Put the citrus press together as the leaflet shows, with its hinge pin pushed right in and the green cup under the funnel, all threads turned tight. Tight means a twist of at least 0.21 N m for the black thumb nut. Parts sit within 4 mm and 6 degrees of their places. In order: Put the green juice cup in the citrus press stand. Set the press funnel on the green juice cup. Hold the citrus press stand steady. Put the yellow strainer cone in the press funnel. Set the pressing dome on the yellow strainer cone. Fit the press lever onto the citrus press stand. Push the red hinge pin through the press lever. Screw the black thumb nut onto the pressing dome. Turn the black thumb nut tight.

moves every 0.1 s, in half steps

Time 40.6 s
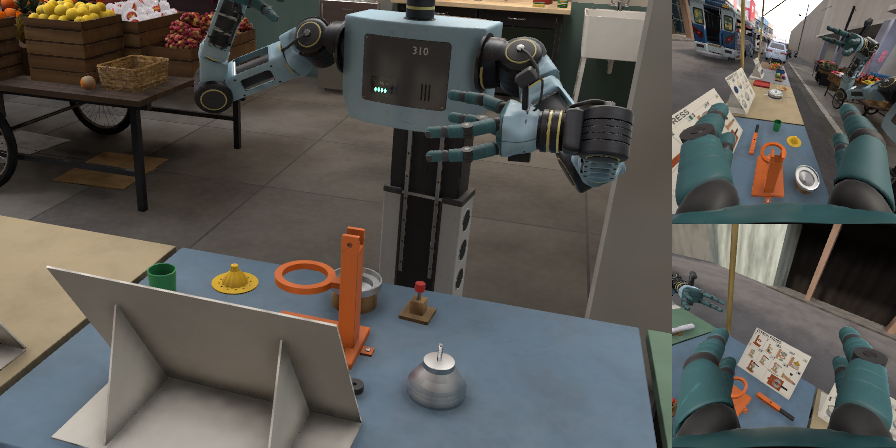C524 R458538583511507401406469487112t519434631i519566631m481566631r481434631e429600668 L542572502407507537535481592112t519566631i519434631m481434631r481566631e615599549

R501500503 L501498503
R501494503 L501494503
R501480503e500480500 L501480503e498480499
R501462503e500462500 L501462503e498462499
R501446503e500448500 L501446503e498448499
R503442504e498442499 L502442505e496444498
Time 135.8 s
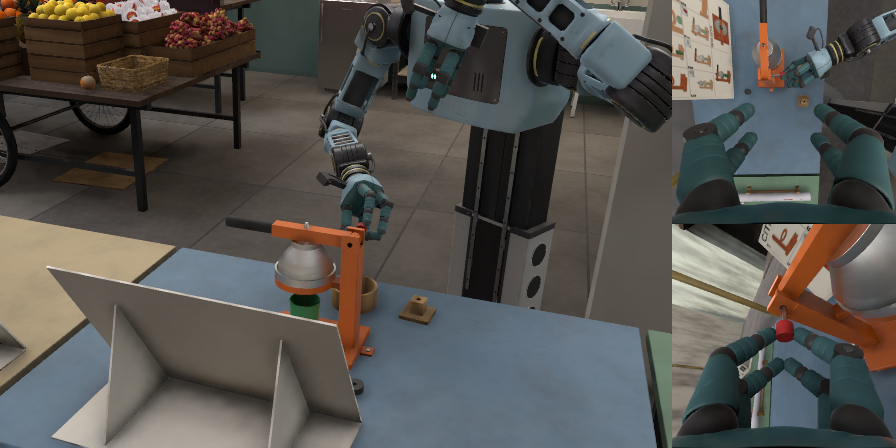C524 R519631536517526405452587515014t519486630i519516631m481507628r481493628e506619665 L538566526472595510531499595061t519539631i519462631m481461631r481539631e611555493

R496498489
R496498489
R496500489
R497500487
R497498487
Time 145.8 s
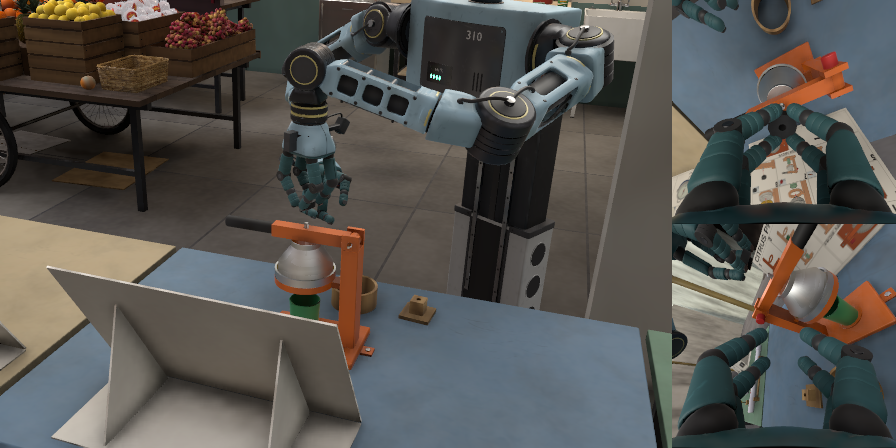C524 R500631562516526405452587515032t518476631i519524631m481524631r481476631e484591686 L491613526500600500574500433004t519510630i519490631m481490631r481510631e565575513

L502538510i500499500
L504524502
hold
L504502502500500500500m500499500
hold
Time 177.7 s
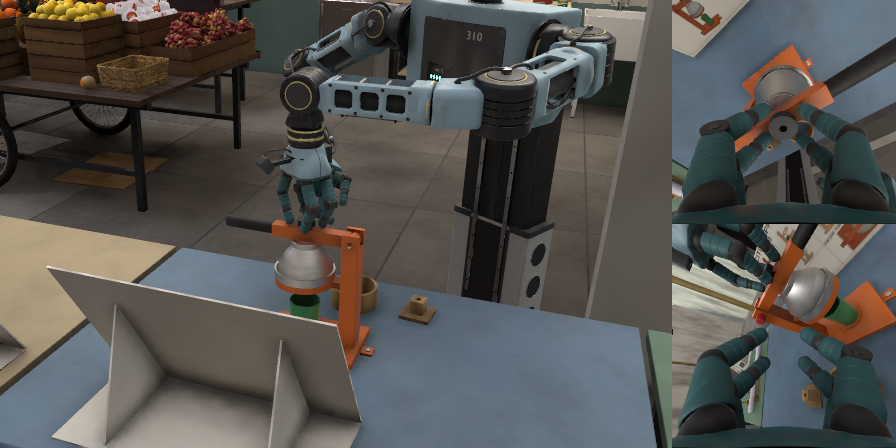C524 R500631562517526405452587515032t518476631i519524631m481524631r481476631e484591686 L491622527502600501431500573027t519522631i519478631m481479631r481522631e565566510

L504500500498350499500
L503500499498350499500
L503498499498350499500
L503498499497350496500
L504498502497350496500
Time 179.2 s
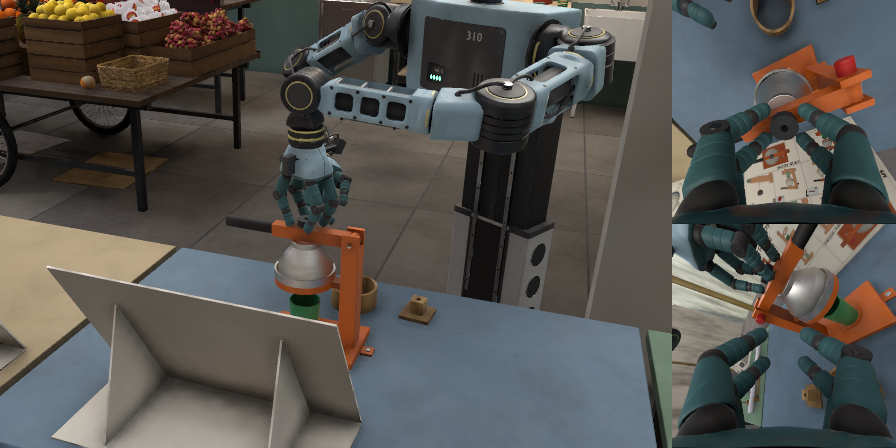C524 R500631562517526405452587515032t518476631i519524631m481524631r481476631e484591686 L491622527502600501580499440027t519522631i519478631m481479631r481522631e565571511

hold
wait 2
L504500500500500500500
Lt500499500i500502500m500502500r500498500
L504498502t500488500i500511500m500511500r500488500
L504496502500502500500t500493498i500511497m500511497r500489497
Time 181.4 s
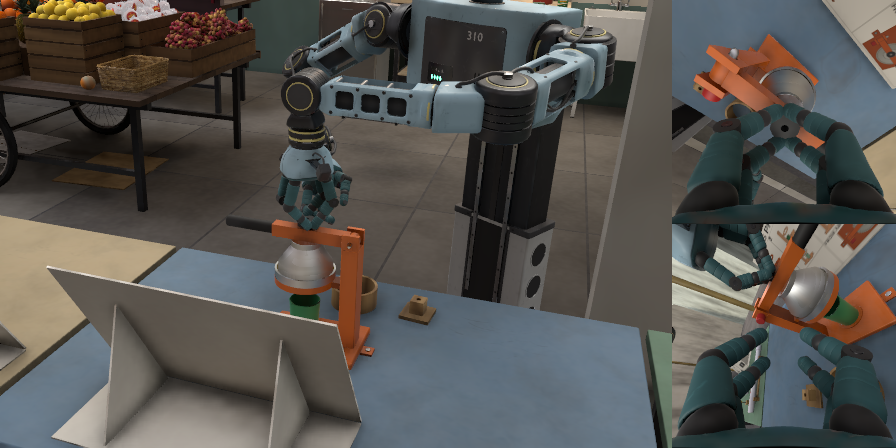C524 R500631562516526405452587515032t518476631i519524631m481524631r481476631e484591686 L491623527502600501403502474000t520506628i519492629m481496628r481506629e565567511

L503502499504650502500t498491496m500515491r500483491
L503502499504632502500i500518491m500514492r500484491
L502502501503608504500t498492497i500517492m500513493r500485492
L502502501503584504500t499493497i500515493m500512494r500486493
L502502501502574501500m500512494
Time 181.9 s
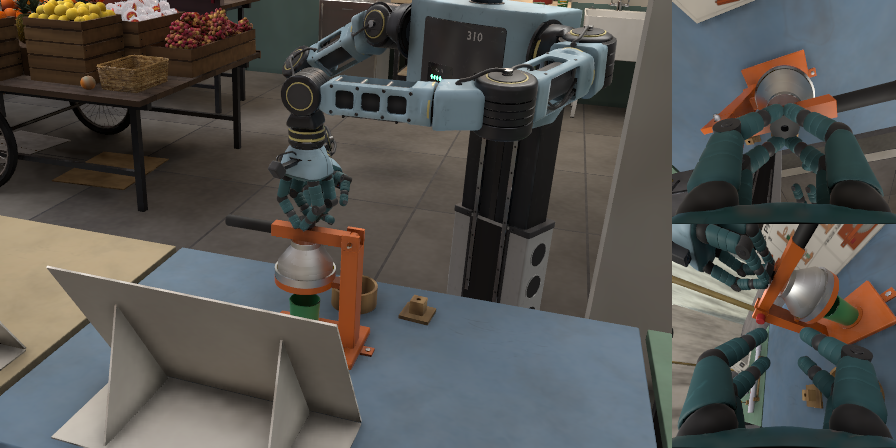C524 R500631561516526405452587515032t518476631i519524631m481524631r481476631e484591686 L491622527501600501421500561000t520506628i519492629m481495629r481507629e565566510

L502502501502570501500t499494498i500514494m500511495r500487494
L502502501502570501500i500513494m500510495r500488494
L502504501502570501500t499495498i500512495m500509495r500489495
L502504501502570501500r500490495
L502504501502568501500t499496499i500510496m500507497r500491496
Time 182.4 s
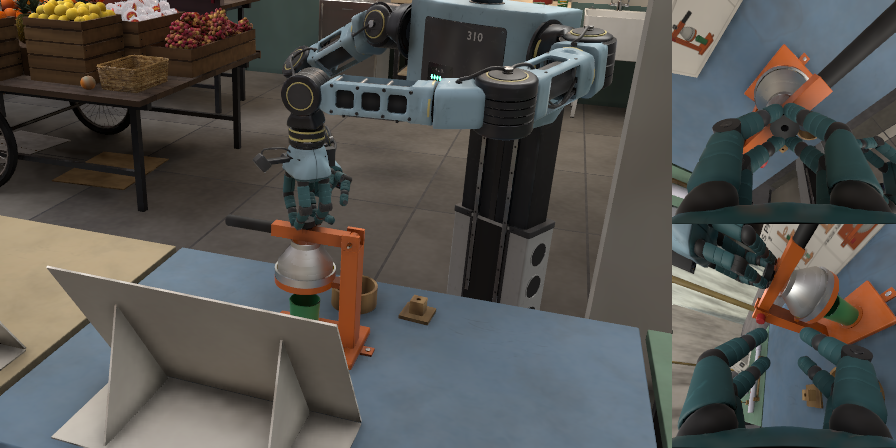C524 R500631562516526405452587515032t518476631i519524631m481524631r481476631e484591686 L491622526501600501462499593000t520506629i519492629m481495629r481507629e565565510

L502504501502568501500t498497499m500506497r500492496
L504504502502568501500i500509497r500492497
L504504502502570501500i500508497m500505498r500493497
L504504502502570501500t499498499m500504498
L504504502500570500500t499499500i500507498r500494498
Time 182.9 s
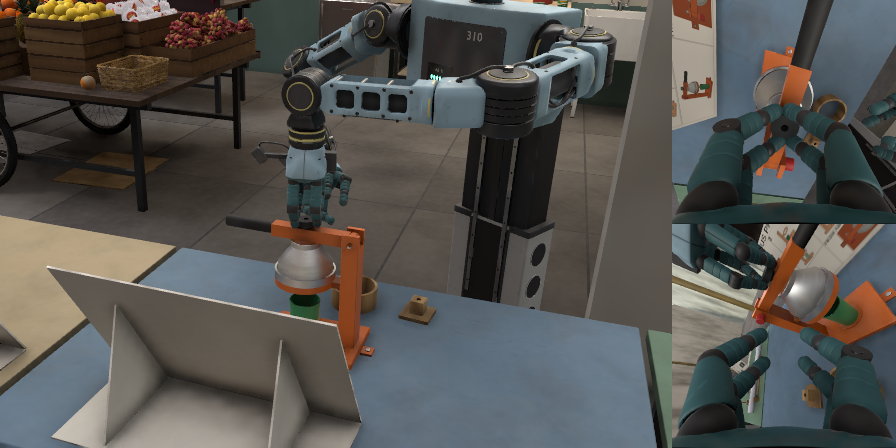C524 R500631562516526405452587515032t518476631i519524631m481524631r481476631e484591686 L491622526501600501512498599000t520506629i519491630m481495629r481508630e566565510

L504504502500570500500m500503499
L504504502500570500500m500502499
L504504502503570499500t498501501i500507498m500501500r500495498
L502502501503570499500t498503501i500505498m500498500r500496498
L503502499502572501500t498504502i500504499m500497502r500497499
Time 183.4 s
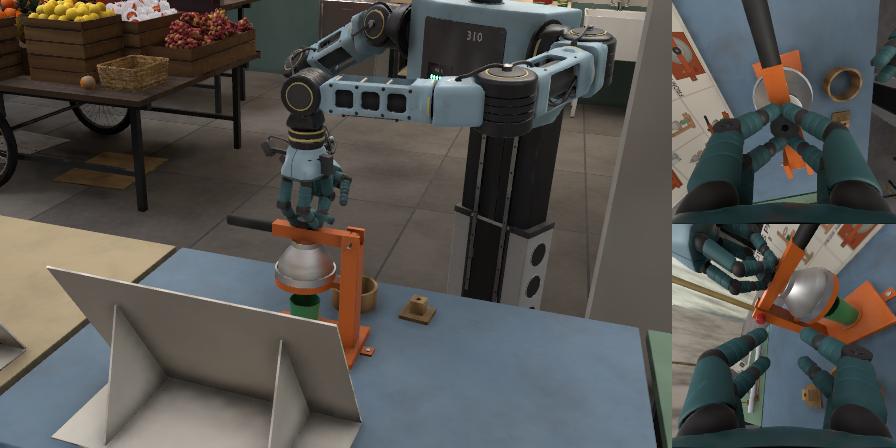C524 R500631562516526405452587515032t518476631i519524631m481524631r481476631e484591686 L491623527502600502559498580000t520504628i519490631m481498628r481511631e565565510

L503502499502572501500i500503499m500495502r500497499
L503502499499562502500t498505502i500502499r500497499
L504502500500546500500t498506502i500502499m500493503r500497499
L503500499500494500500m500491503
hold
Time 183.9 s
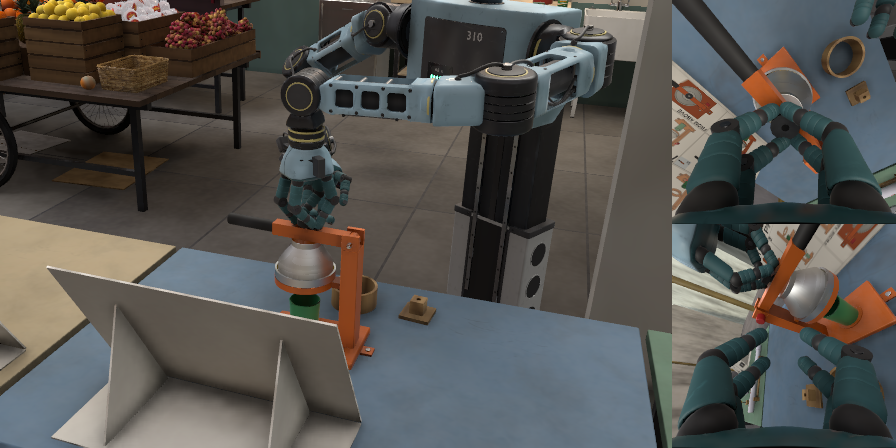C524 R500631562516526405452587515032t518476631i519524631m481524631r481476631e484591686 L491623527502600502583498555000t522503628i519488631m481500627r481513631e565564510

L503500499m500491503
hold
hold
L503498499500518500500r500497499
L503498499500530500500
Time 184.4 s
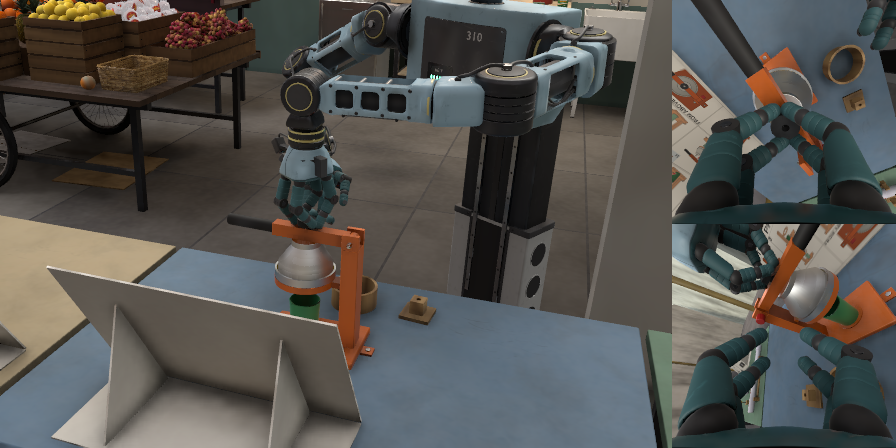C524 R500631562516526405452587515032t518476631i519524631m481524631r481476631e484591686 L491623527502600502579497561000t521504628i519489631m481499627r481512631e565564510

L503500499500528500500i500502500
Lm500491504
Lt497506503i500502500r500497499
hold
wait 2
L503496499500494500500t498507502i500501499m500489503r500497499
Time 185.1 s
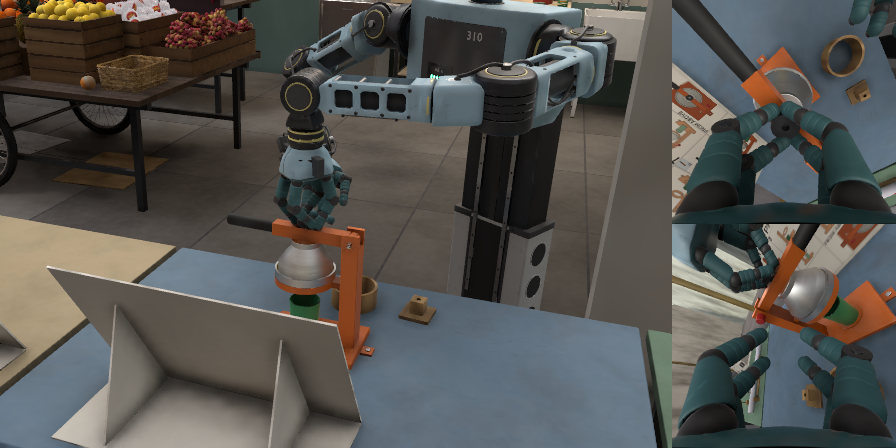C524 R500631562516526405452587515032t518476631i519524631m481524631r481476631e484591686 L491623527502600502585497552000t522504629i519488631m481500627r481513632e565564510

L504492497500486500500t498509503i500500499m500487504r500499500
L502490496500480500500t498510503i500498500m500485504r500501500
L503490495500482500500t498510502i500497500m500485504r500502499
L502492496500488500500t498511502m500483504
Lt498510501m500484503r500500499
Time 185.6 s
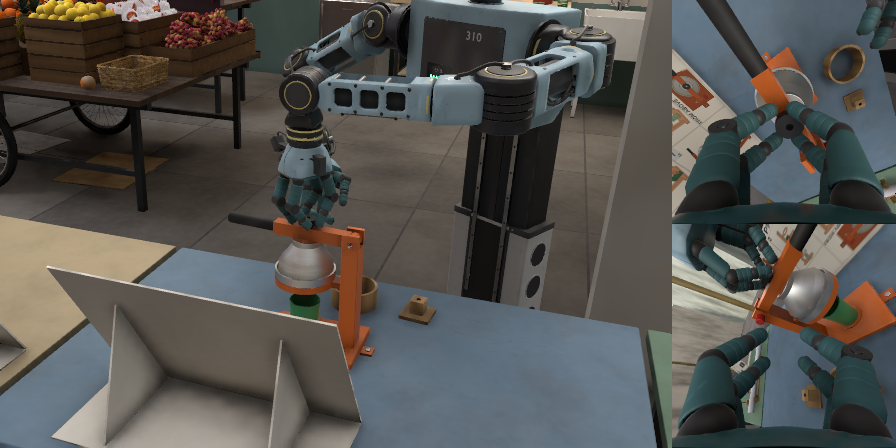C524 R500631562516526405453587515032t518476631i519524631m481524631r481476631e484591686 L490622526502600502578497562009t521511630i519485631m481488630r481517632e565564510

L506496501t498508501m500495501
L509496504t497507502m500501500
Lt497504501i500501499m500502499r500496498
Lt498498500i500507498m500507498r500491497
Lt500491497i500512496m500511496r500488496
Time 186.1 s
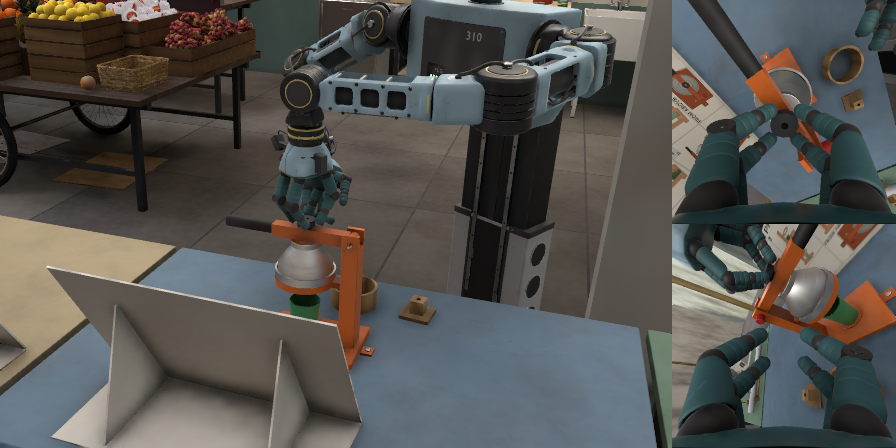C524 R500631562517526405452587515032t518476631i519524631m481524631r481476631e484591686 L491621526502600502578497563014t518517631i519486630m481485630r481514630e565564510

Lt500487495i500516493m500515493r500485493
Lt500494498i500510496m500508497r500491497
Lt500499500i500504498m500501500r500497499
Lt500501500i500502499m500497501r500499500
Lt500501500i500501500m500497501r500501500
L503500499i500501500m500497501
L500500496i500502499m500499500r500499499
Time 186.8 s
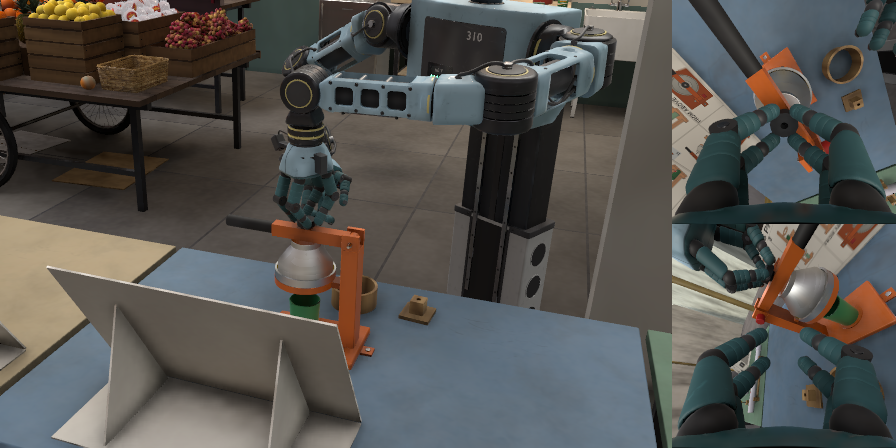C524 R500631562516526405452587515032t518476631i519524631m481524631r481476631e484591686 L491621526502600502578497563009t519513630i519488630m481488630r481512630e565564510

L501500494r500499500
Lt500499500r500498499
Lt500498500i500503499m500502499r500496499
L504500500t500497499i500504499m500503499r500494498
Li500505499m500504499
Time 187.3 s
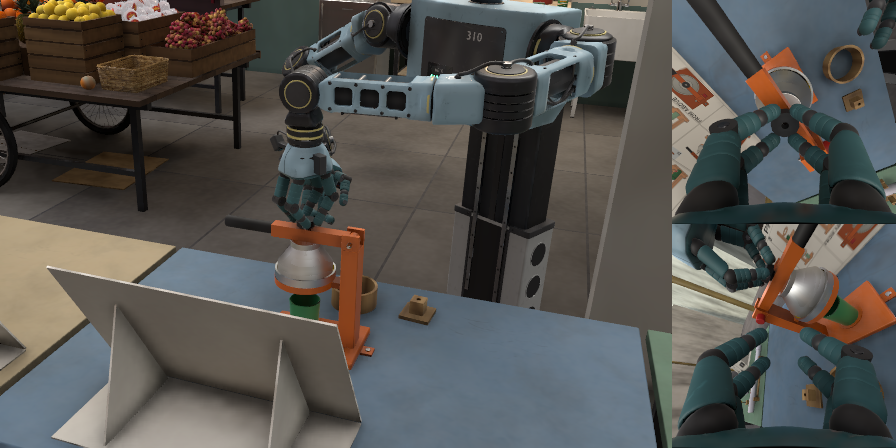C524 R500631562516526405452587515032t518476631i519524631m481524631r481476631e484591686 L490621526502600502578497563008t519513630i519489630m481489629r481512629e565564510

Lt500497499i500505498
Lt500499500i500504499m500501500r500497499
Lt500500501i500502500m500498501r500499500
Li500501500
hold
Lt500501500i500501500m500498501r501500500
Li501500500m500497501r500501500
Lm500498500
Lm500500499
Li500499500
L504498502t500503500i500497500m500498500r500503500
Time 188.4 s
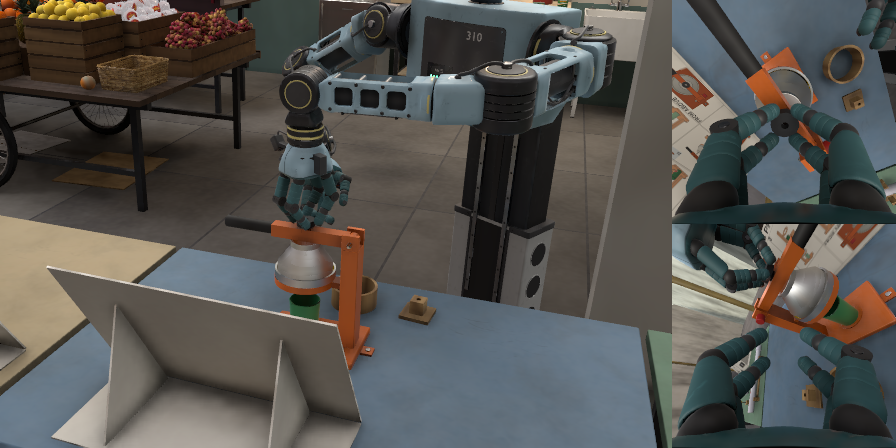C524 R500631562517526405452587515032t518476631i519524631m481524631r481476631e484591686 L491621526502600502578497563010t519514631i519488630m481487629r481513630e565564510

Lt500505500i500495500m500495500r500505500
Lt500511500i500486500m500489501r500512501
Li500488500m500490501r500510501
Li500492500
Lm500496501
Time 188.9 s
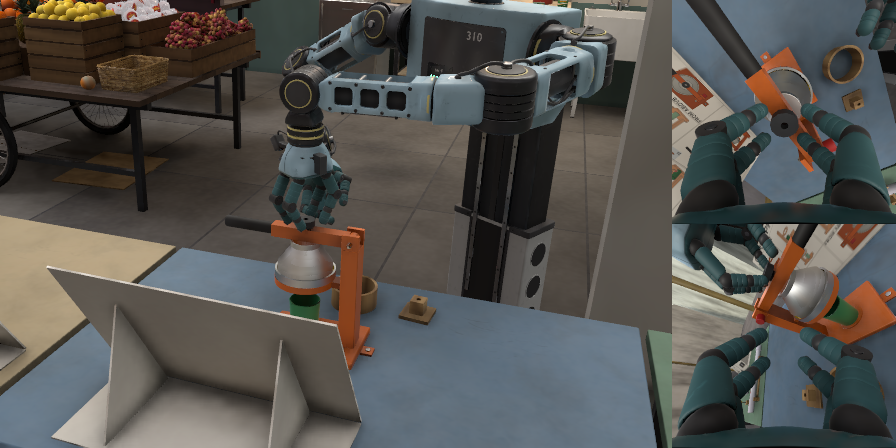C524 R500631562517526405452587515032t518476631i519524631m481524631r481476631e484591686 L491621526502600502578497563034t519525631i519475631m481477630r481524631e565564510

Lr500502500
hold
L503490499m500499500
L504476500
L504450500
L504428500
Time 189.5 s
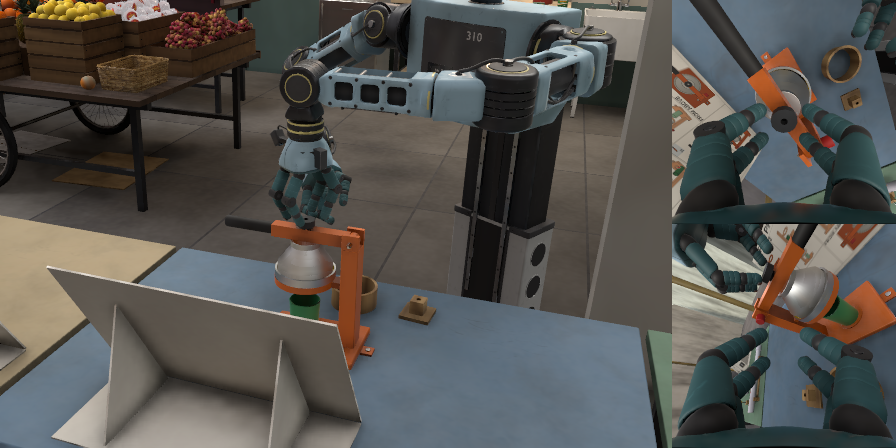C524 R500631562517526405452587515032t518476631i519524631m481524631r481476631e484591686 L491618526502600502578497562035t519526631i519474631m481474631r481526631e565562510

L503406499
L504396502
L504406502
L504428502
L503458499
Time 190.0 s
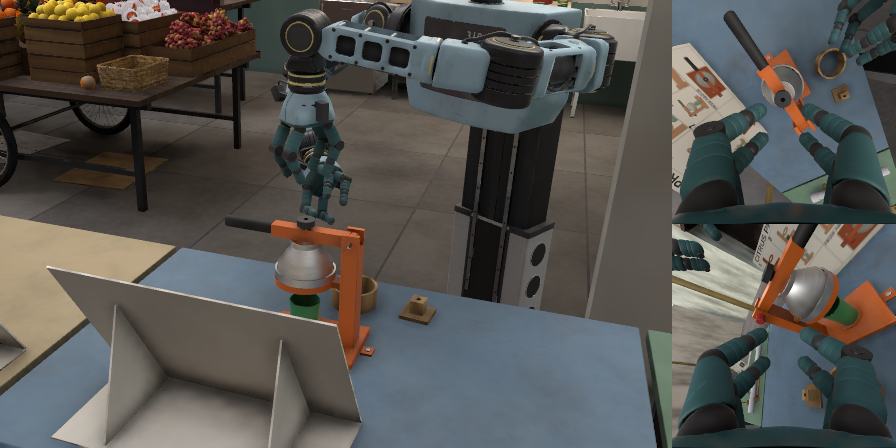C524 R500631562517526405452587515032t518476631i519524631m481524631r481476631e484591686 L491599526502600502578497563035t519526631i519474631m481474631r481526631e565553510

hold
hold
L504498500
hold
hold
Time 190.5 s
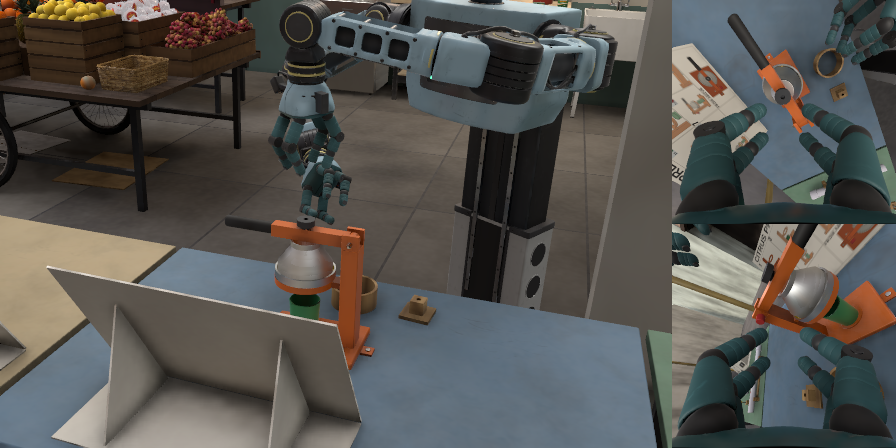C524 R500631562517526405452587515032t518476631i519524631m481524631r481476631e484591686 L491596526502600502578497562035t519526631i519474631m481474631r481526631e564552511

hold
hold
hold
hold
hold
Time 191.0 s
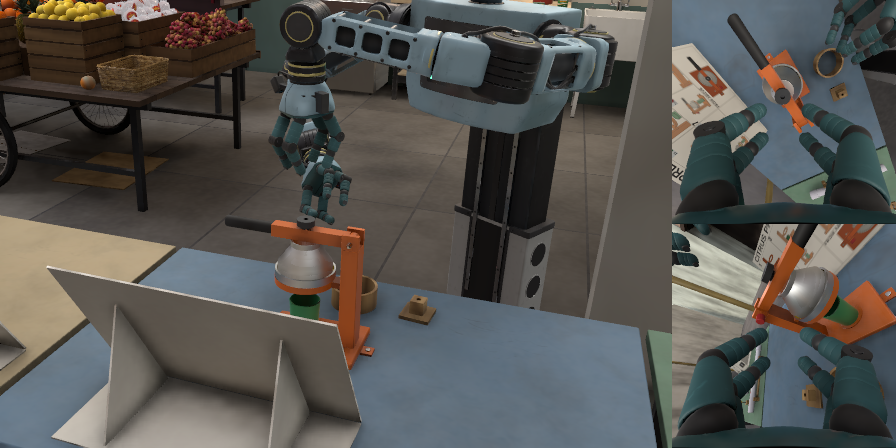C524 R500631562517526405452587515032t518476631i519524631m481524631r481476631e484591686 L491596526502600502578497563035t519526631i519474631m481474631r481526631e564552511

done
